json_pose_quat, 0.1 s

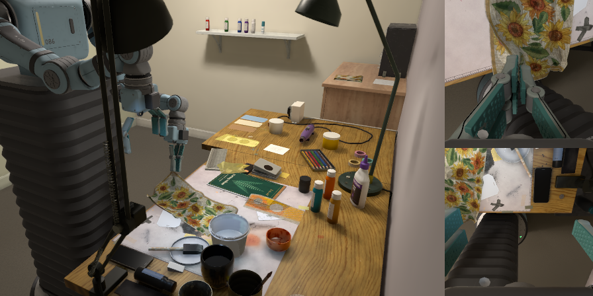R 533 -162 323, 0 0 -100, 0 -100 0, 120. L 415 125 92, 15 -40 -90, -20 -91 37, 1. Camera 1060 -776 670, -41 81 -42, 89 45 1
{"right": {"position": [0.533, -0.162, 0.323], "rotation": [0.000, 1.000, -0.001, 0.001], "gripper": 0.120}, "left": {"position": [0.415, 0.125, 0.092], "rotation": [0.198, 0.972, -0.084, 0.093], "gripper": 0.001}}

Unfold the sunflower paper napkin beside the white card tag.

{"left": {"position": [0.416, 0.120, 0.095], "rotation": [0.198, 0.972, -0.088, 0.092], "gripper": 0.000}}
